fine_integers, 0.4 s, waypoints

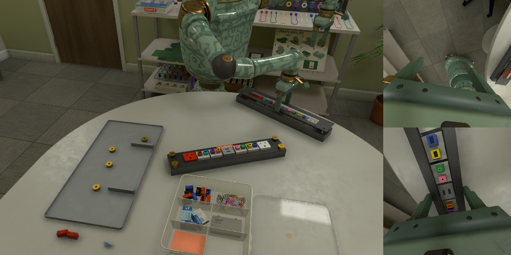R 507 -81 65, 0 0 -100, 3 -100 0, 75. L 435 293 234, 0 0 -100, 0 -100 0, 110. Base. Camera 1010 -1127 763, -57 56 -61, 69 72 1
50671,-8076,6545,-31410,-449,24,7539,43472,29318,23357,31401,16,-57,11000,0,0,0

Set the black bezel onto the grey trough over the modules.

50555,-7982,5704,-31410,-452,20,6523,43452,29300,23372,31399,15,-55,11000,1,10,-2
